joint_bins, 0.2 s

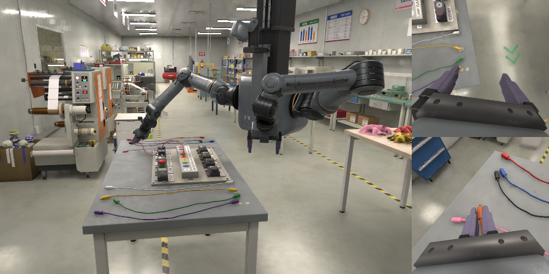R joints 10 108 -63 87 -28 -25 -12, 228 -876 884, 8 -72 -69, -99 -11 0, 13. L joints 129 52 -116 127 -68 50 -157, 307 182 1068, -41 -29 -87, -57 82 0, 94. Torso joints 377. Base. Camera 1284 850 1408, -68 -69 -24, -71 70 1

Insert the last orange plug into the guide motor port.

133 153 126 146 128 164 121 0 128 128 128 128 128 128 128 255 128 128 128 128
